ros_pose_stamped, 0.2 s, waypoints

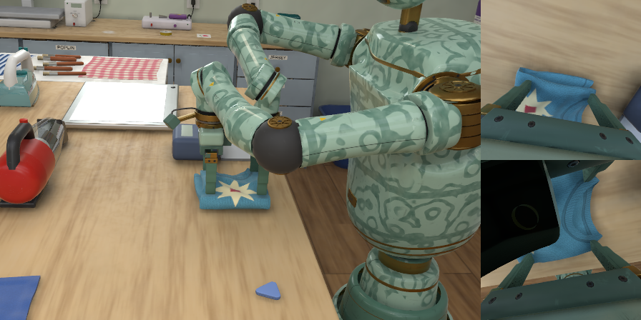R 379 2 915, 0 1 -100, 0 -100 -1, 110. L 488 2 917, -1 0 -100, 0 -100 0, 110. Base. Camera 569 1097 1433, -12 -91 -40, -99 11 6
right_pose: {position: {x: 0.3790, y: 0.0020, z: 0.9147}, orientation: {x: -1.000, y: 0.002, z: -0.002, w: 0.004}}
right_gripper: {position: 0.1098}
left_pose: {position: {x: 0.4876, y: 0.0017, z: 0.9166}, orientation: {x: -1.000, y: 0.001, z: 0.005, w: 0.002}}
left_gripper: {position: 0.1100}
base: {forward: 0.0000, left: 0.0000, turn_left: 0.000}

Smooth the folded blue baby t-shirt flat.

right_pose: {position: {x: 0.3789, y: 0.0009, z: 0.9082}, orientation: {x: -1.000, y: 0.002, z: -0.002, w: 0.004}}
right_gripper: {position: 0.1100}
left_pose: {position: {x: 0.4872, y: 0.0005, z: 0.9086}, orientation: {x: -1.000, y: 0.001, z: 0.005, w: 0.002}}
base: {forward: 0.0000, left: -0.0001, turn_left: 0.000}
